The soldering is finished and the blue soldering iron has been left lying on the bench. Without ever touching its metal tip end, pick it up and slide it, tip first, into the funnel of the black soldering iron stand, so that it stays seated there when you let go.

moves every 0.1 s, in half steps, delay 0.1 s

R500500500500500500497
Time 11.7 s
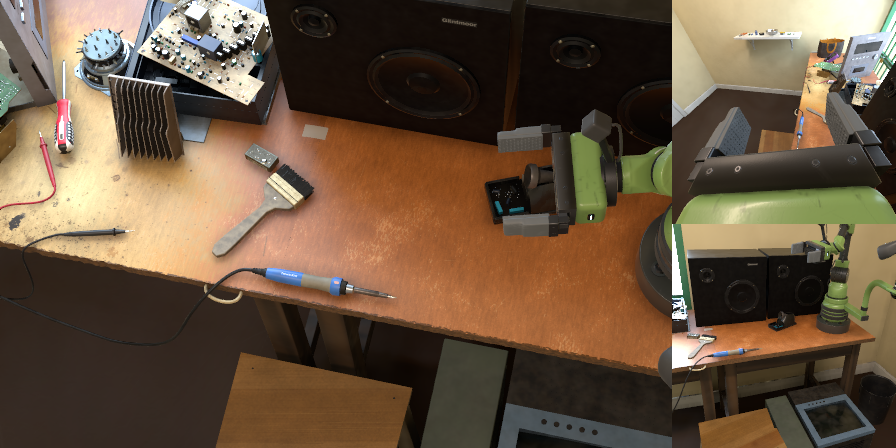C561 R515772409400507502501488599094

R488510500500502494500
R468524503498506486496
R442544506495510476500
R420562509493514466497
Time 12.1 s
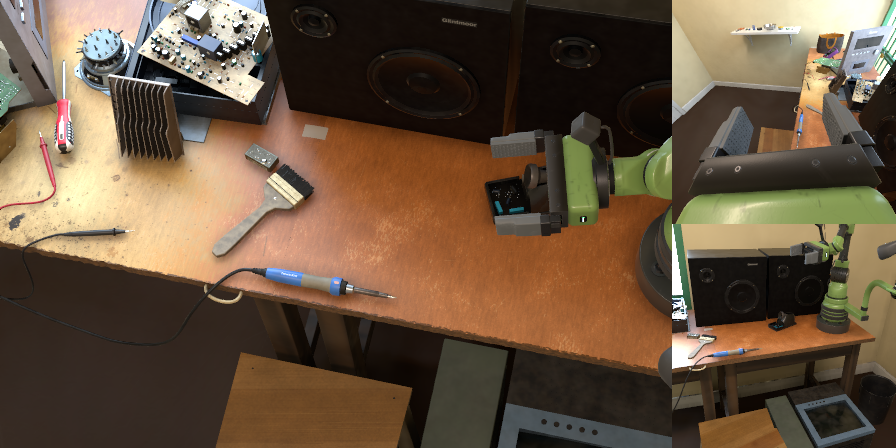C561 R512774410401512504502488599087

R408578513493516462500
R405588517491516458496
R405596519491516460500
R407598519491514460497
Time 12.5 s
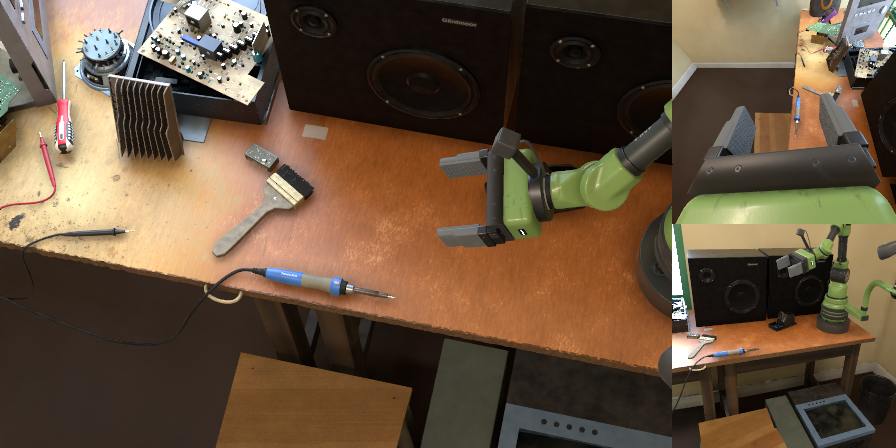C561 R496788412407534512509492599080

R409602519491514464500
R411602519489512466496
R415604519489512470500
R415606519489510474497
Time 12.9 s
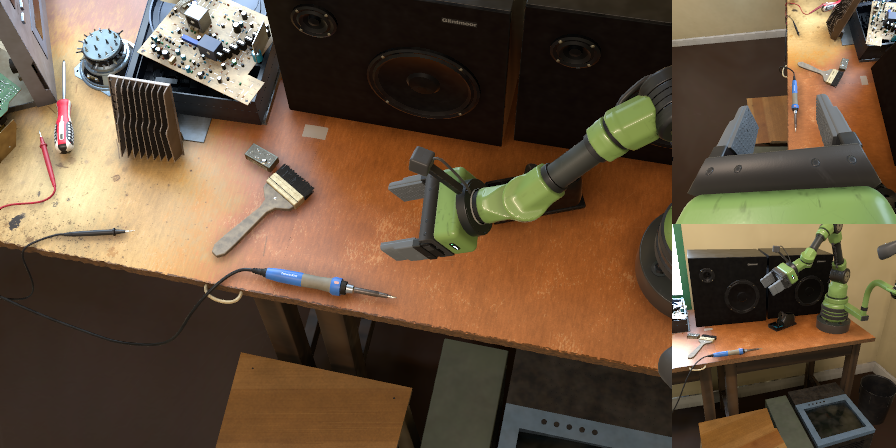C561 R480805416417554516516495599073

R419606519489508478500
R421606521487506480496
R425604523487506484500
R431602524488506488497
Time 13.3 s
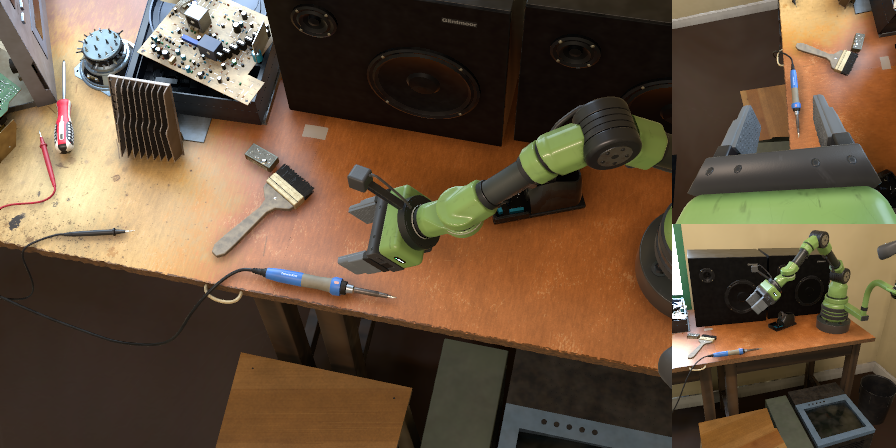C561 R466823419426566516521499598066

R437598526488504490500
R445596526488504492496
R453592524490502494500
R463588523490502494497
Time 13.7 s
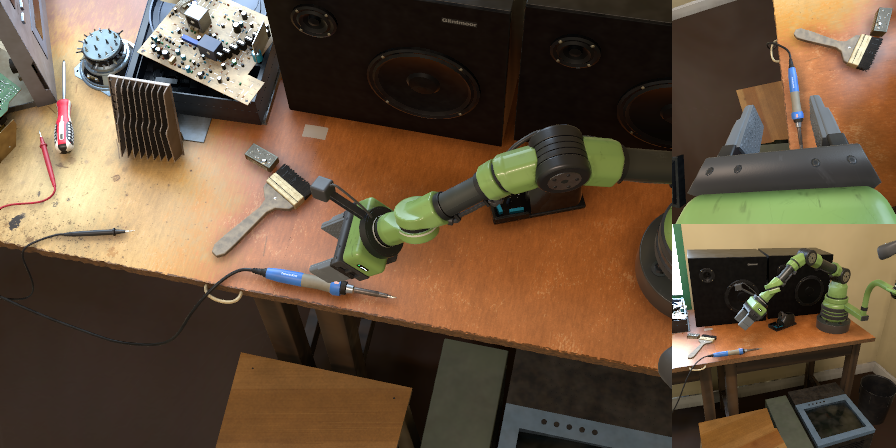C561 R456840424431571513524505597059

R471574521490502494500
R481556517492500496500
R488536508494500498500
hold
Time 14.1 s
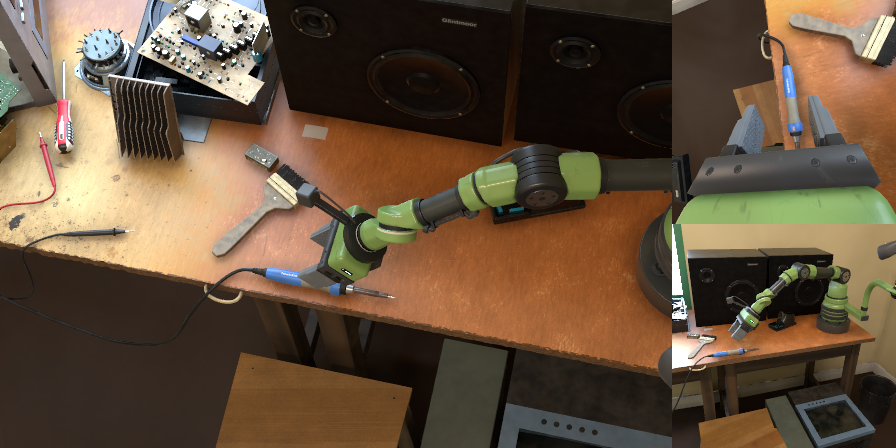C561 R451853427433574510525510596056

hold
hold
R498504500
R494518500
R490538500
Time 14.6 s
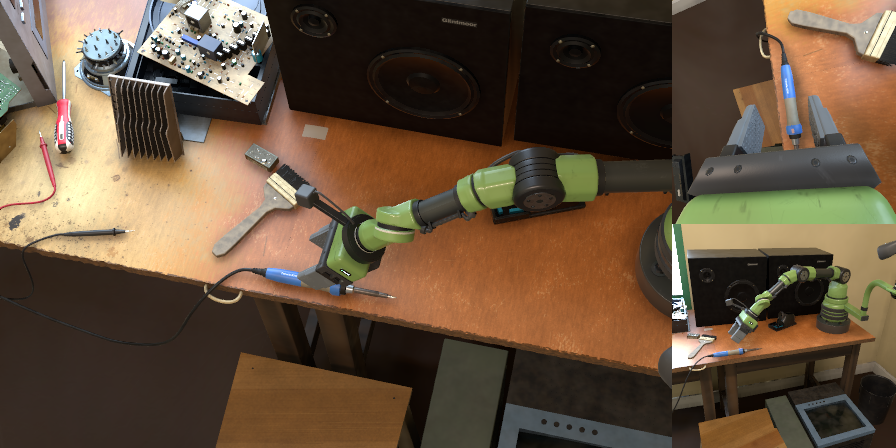C561 R451854427433574509525511596056

R490554500
R492562502
R496558500
R498548500500500502490
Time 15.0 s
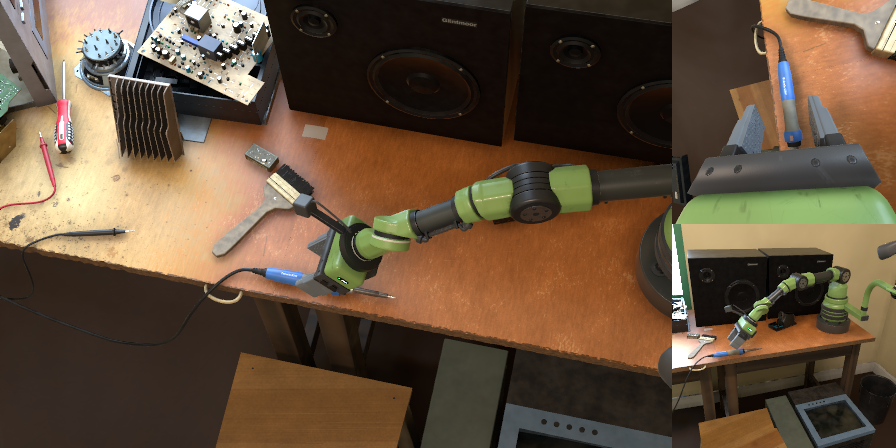C561 R449862427433574509525511596056

R500532500
R500520500
hold
hold
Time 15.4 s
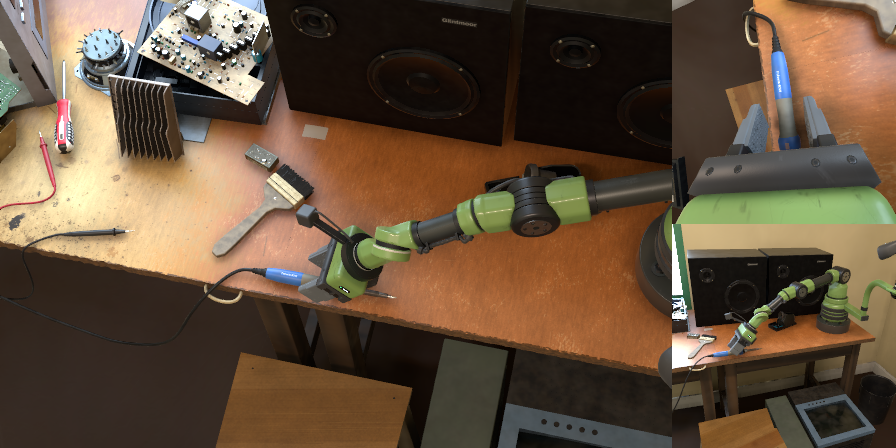C561 R449869427432573509525511596046

hold
R500500500500500500460
R500500500500500500460
R500500500500500500460
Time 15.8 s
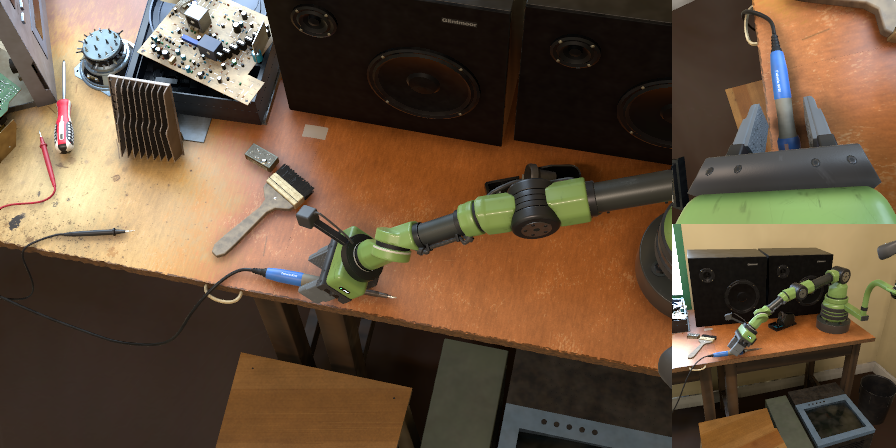C561 R449869427432573509525511596036

R500500500500500500475
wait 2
R498474502
R498448504500498500500
R506434514502496500500
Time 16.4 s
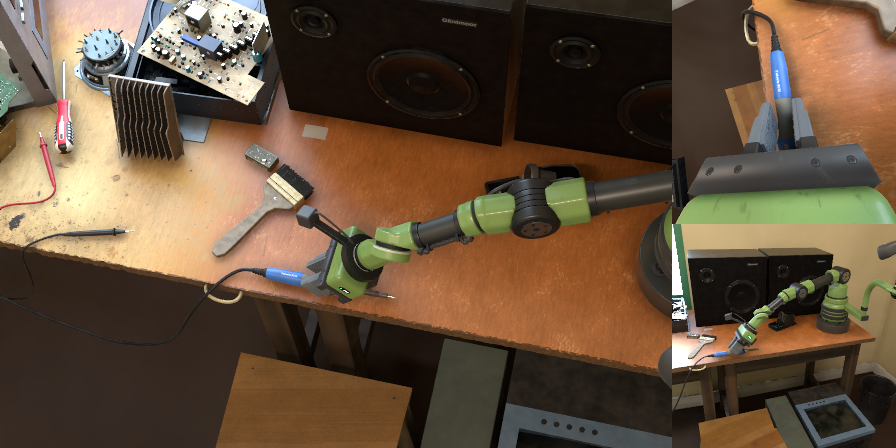C561 R449869427433573509525511596022

R519440525502492500500
R537458541502490502500
R552474550502488504500
R568488556502486506500
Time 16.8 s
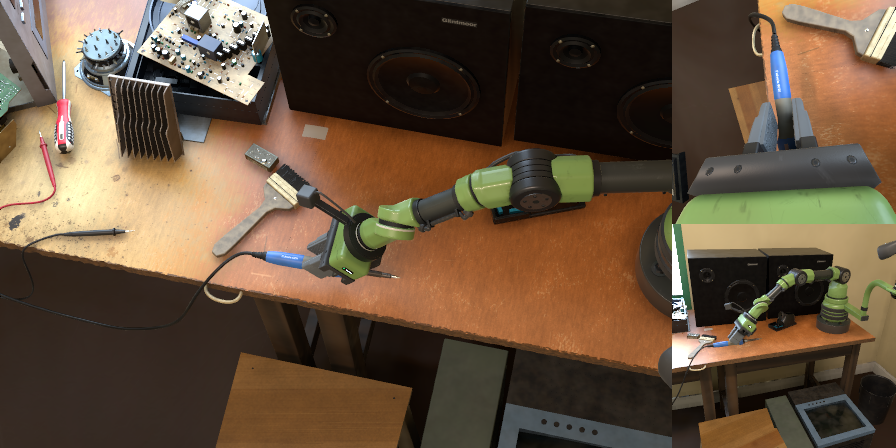C561 R451858431432573507521510597022

R580496561504486508500
R594496565506486512500
R603494570508486514500
R611488572508484514500
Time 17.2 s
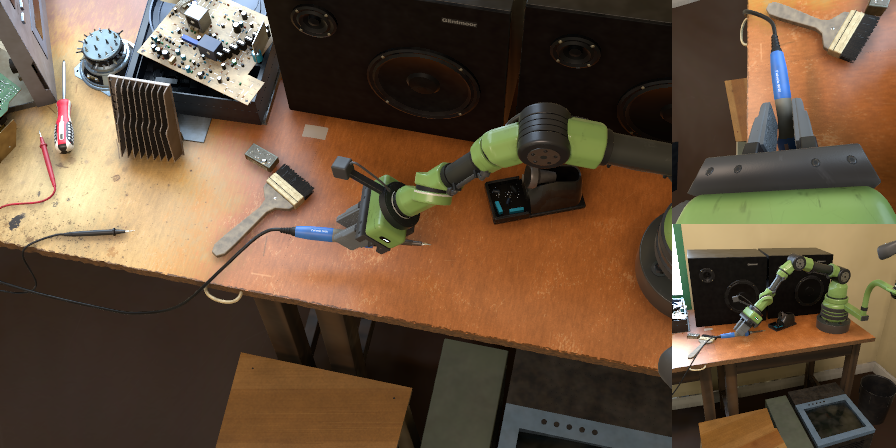C561 R464856441428569503512509599022

R613484572509484516500
R614478566509486516500
R608474562509488516500
R592474551508490514500
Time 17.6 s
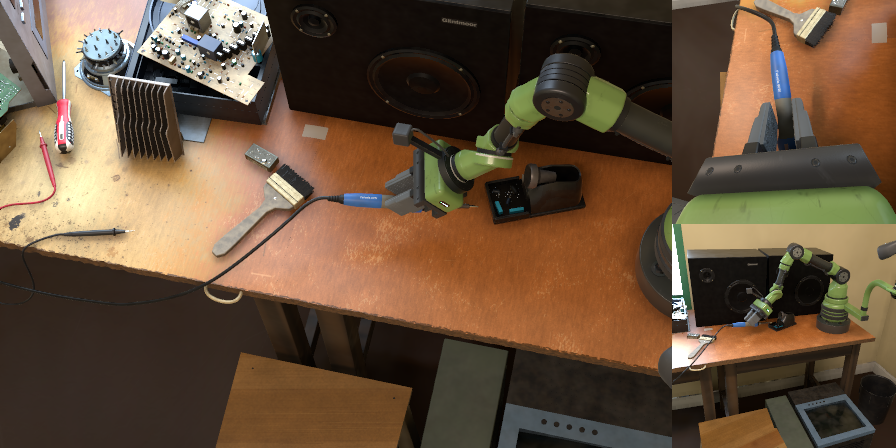C561 R483854453421562499502504600022

R569480538506492510500
R541488521504496506500
hold
hold
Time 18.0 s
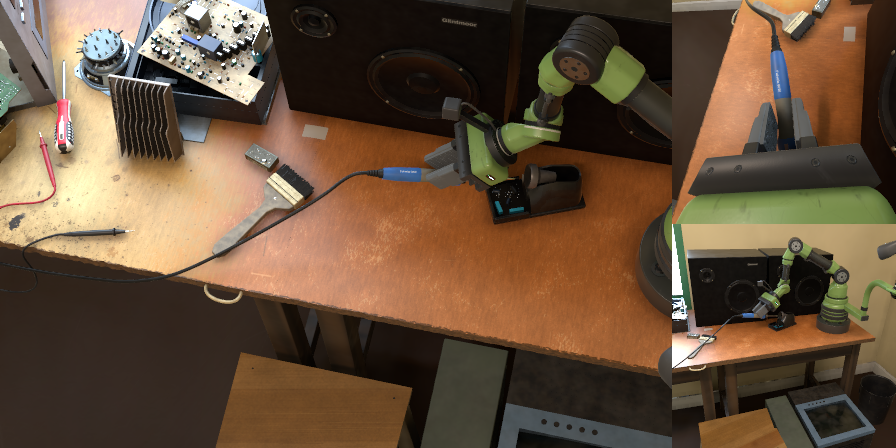C561 R497850460418557497497500600022

hold
hold
hold
hold
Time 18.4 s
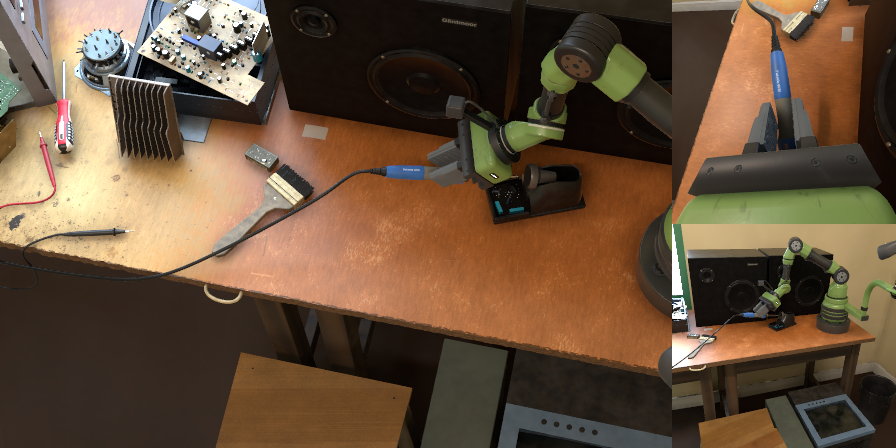C561 R497849461418556498497500600022

hold
hold
hold
R512502504
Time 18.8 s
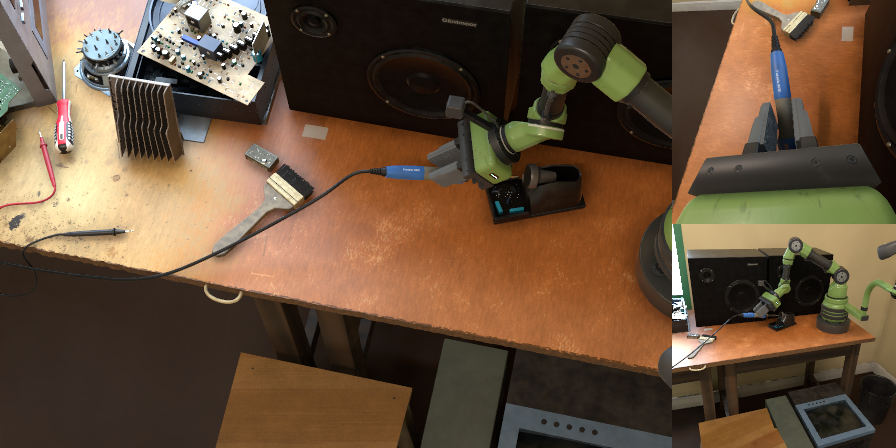C561 R497849461418557498497500600022

R526504503
R540508505
R546510502
R548512502
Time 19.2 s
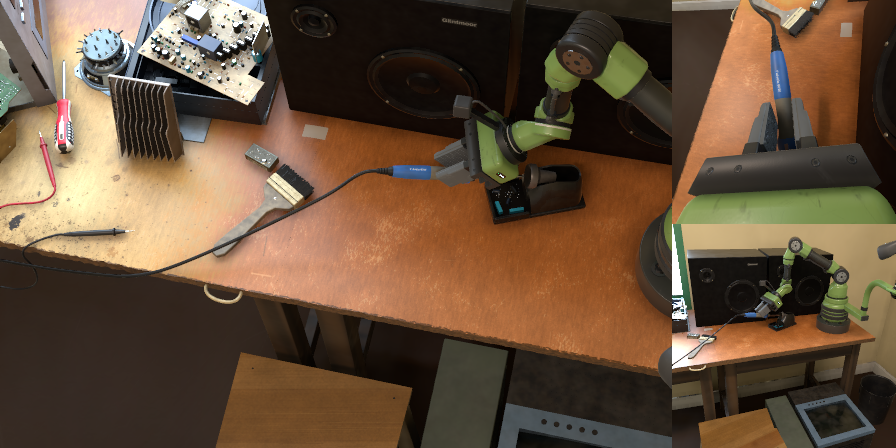C561 R500850461417556498497500600022

R550512502
R550510502
R550510502
R548510502
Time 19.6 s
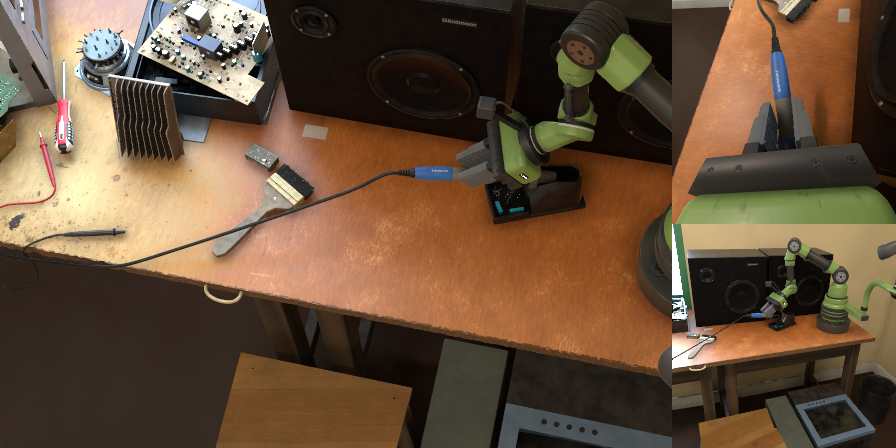C561 R509852461417556498497500600022

R546510502
R540506501
R532504501
R524502501
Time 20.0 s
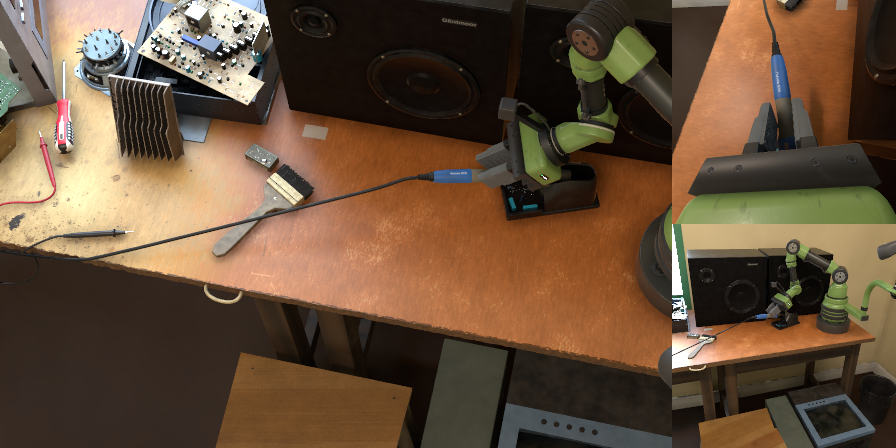C561 R516854462417556498497500600022

hold
hold
hold
R498496500
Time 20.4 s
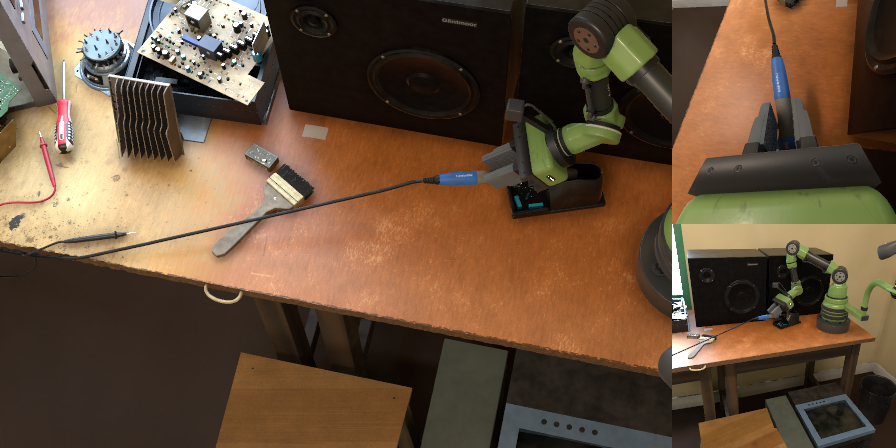C561 R517855462417555497497500600022

R486494500
R474492499
R466492497
R466494497
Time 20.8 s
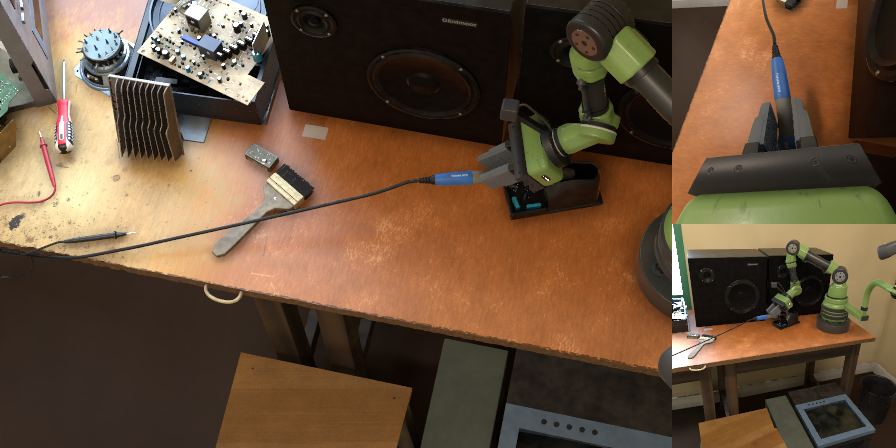C561 R515854462417556498497500600022

R470494497
R480496499
hold
hold
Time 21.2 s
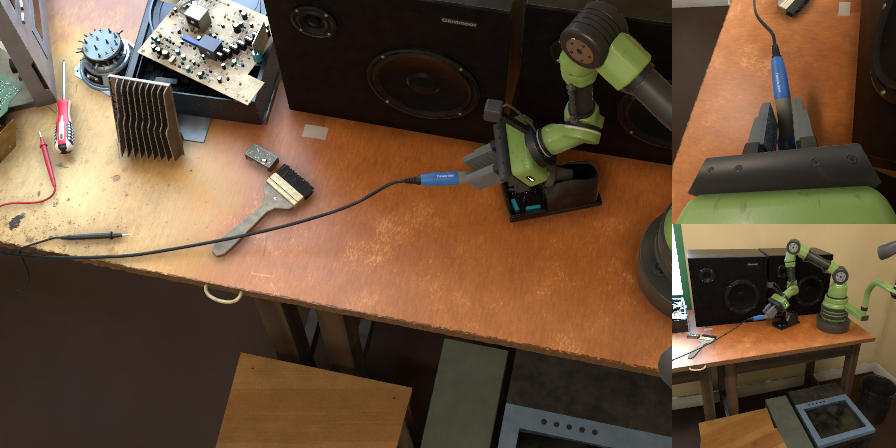C561 R510854461418557498497500600022

hold
hold
hold
hold
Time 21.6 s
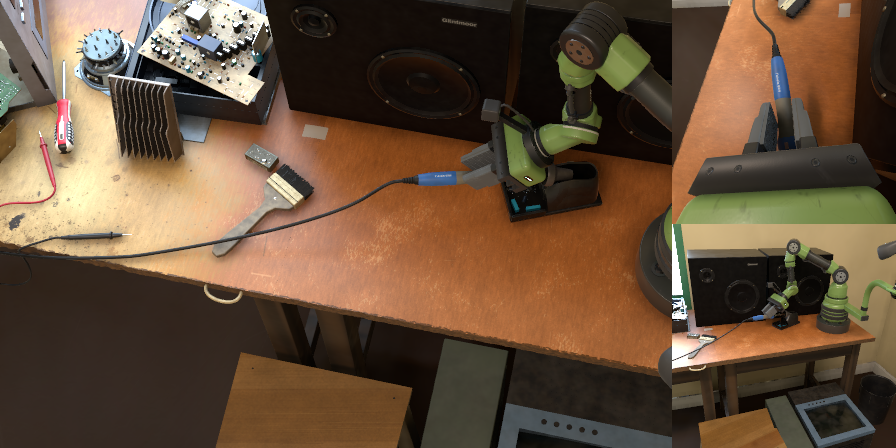C561 R509853461417556498497500600022

hold
hold
hold
hold
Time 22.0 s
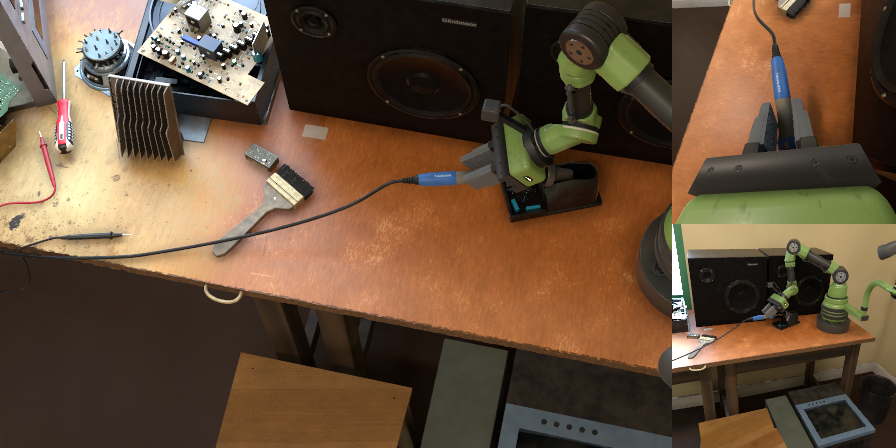C561 R509853461417556498497500600022

hold
hold
hold
hold
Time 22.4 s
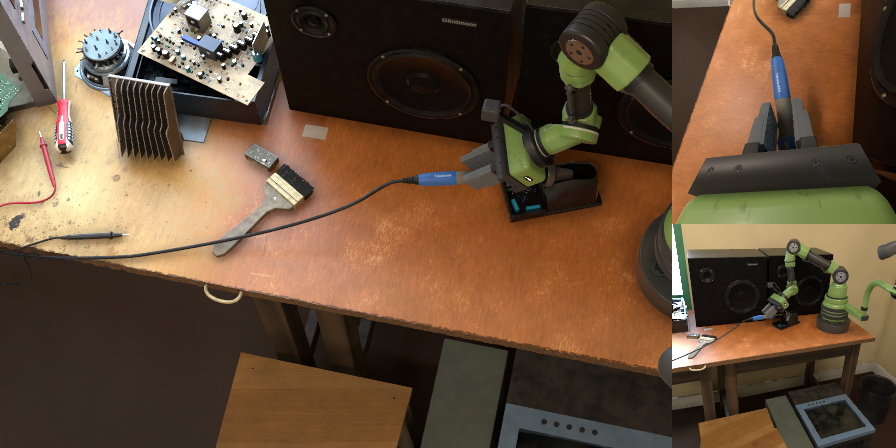C561 R509853461417556498497500600022

hold
hold
hold
R478498497
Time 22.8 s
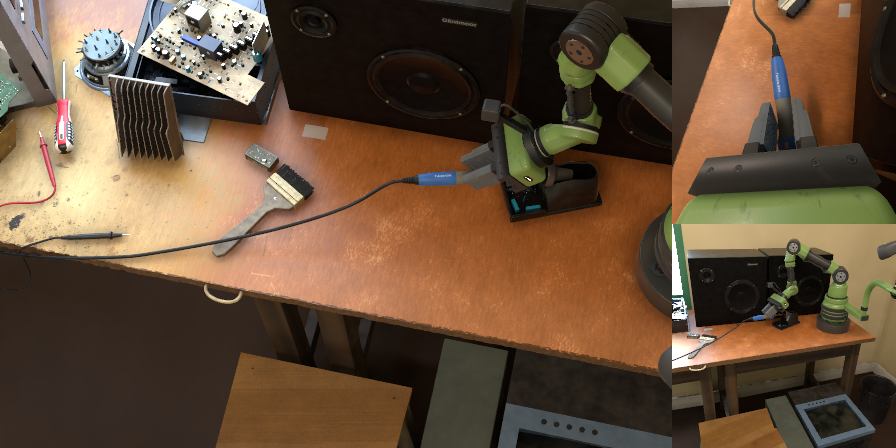C561 R509853461417556498497500600022

R454494492
R427492481
R417492465500498496500
R414500447500498492500
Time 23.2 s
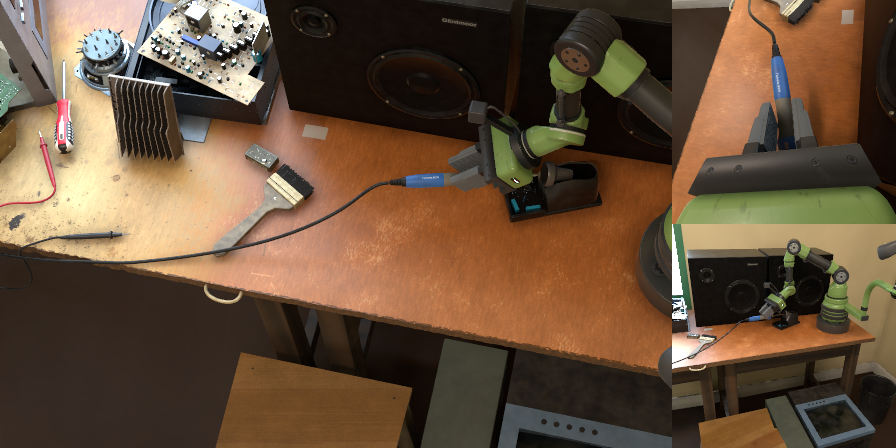C561 R503853460418556498497500600022

R416508433500498488500
R425522423502498488500
R435536420502498488500
R454556432
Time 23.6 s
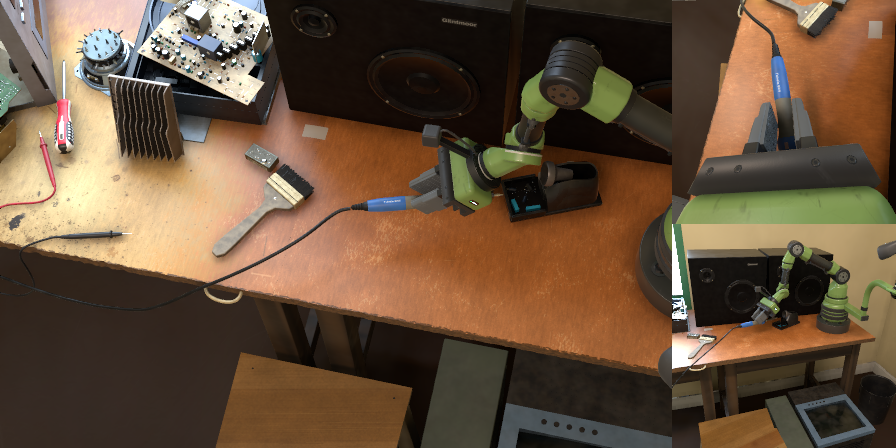C561 R488854450421561497496500600022

R468568449500498494500
R483566471
R494552486
R500532496
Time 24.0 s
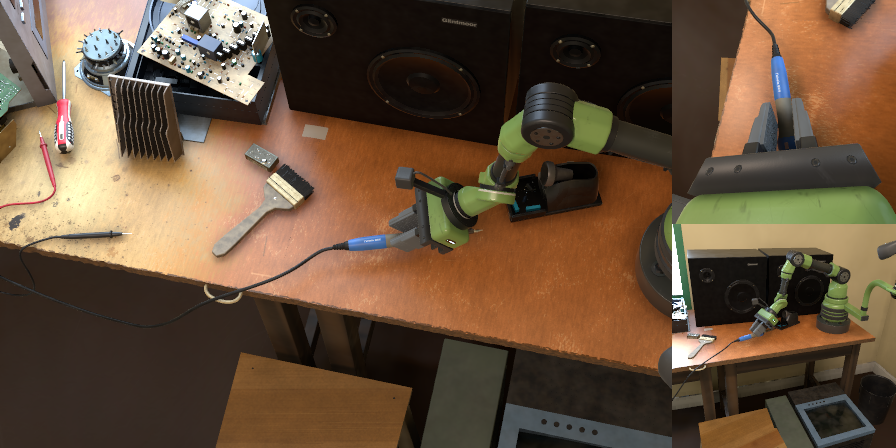C561 R481864440423564496495500600022

R502514500500500500534
hold
hold
hold
